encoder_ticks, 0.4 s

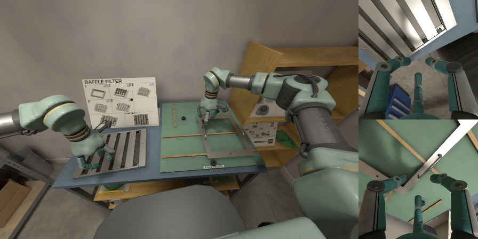R joints 97 38 -105 82 -113 97 99, 572 -257 967, 0 0 -100, -8 100 0, 58, tips 0 -37 147, 32 19 147, -32 19 147. L joints 102 54 -102 126 -117 101 -55, 400 240 993, 0 0 -100, -9 -100 0, 37, tips 0 26 147, 23 -13 146, -23 -14 147. Torso joints 391. Base. Camera 110 -16 1431, 72 -13 -69, -18 -98 0
3156,2485,859,2985,765,3152,3170,58,0,-37,147,32,19,147,-32,19,147,3209,2660,886,3486,713,3194,1424,37,0,26,147,23,-13,146,-23,-14,147,391,0,0,2048

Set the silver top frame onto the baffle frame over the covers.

3157,2480,858,2985,764,3154,3174,58,0,-37,147,33,18,147,-32,18,147,3208,2666,884,3485,713,3192,1418,37,0,25,147,23,-13,146,-23,-14,147,391,2,-74,1934
